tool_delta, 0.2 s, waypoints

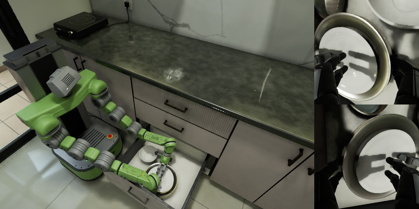R -16 1321 478, 7 97 23, 35 -24 91, 105, tips 19 -67 146, 18 54 147, -18 54 147, -18 -70 144. L 35 1337 616, -23 92 -33, 35 39 85, 109, tips 18 67 146, 18 -57 148, -18 -56 148, -18 69 145. Camera 1515, 0 71 70, 100 0 0

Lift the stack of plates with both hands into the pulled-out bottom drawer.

R499501499500500500508t500498500i500505500m500505500r500499501 L500500501500500500504t500498500i500496499m500495499r500499502
